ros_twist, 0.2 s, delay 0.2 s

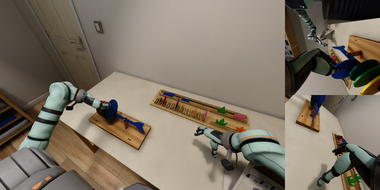R 421 -59 913, 0 0 -100, 64 77 0, 81, tips 13 -11 103, 18 88 105, 3 89 106. L 358 419 974, 68 -11 -73, 10 99 -5, 1, tips 12 -33 105, 17 -46 106, 3 -46 106. Base. Head 30 37. Camera 123 45 1394, 62 40 -67, 50 -87 -5

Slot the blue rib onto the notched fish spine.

right_twist: {linear: {x: 0.000, y: 0.000, z: 0.000}, angular: {x: 0.00, y: 0.00, z: 0.00}}
right_gripper: {position: 0.081}
right_thumb: {thumb_x: 0.000, thumb_y: 0.000, thumb_z: 0.000}
right_index: {index_x: 0.000, index_y: 0.000, index_z: 0.000}
right_middle: {middle_x: 0.000, middle_y: 0.000, middle_z: 0.000}
left_twist: {linear: {x: 0.002, y: 0.001, z: -0.086}, angular: {x: -0.01, y: 0.00, z: -0.01}}
left_gripper: {position: 0.000}
left_thumb: {thumb_x: 0.000, thumb_y: 0.000, thumb_z: 0.000}
left_index: {index_x: 0.000, index_y: 0.000, index_z: 0.000}
left_middle: {middle_x: 0.000, middle_y: 0.000, middle_z: 0.000}
cmd_vel: {linear: {x: 0.000, y: 0.000}, angular: {z: 0.00}}
head: {pan: 0.00, tilt: 0.00}
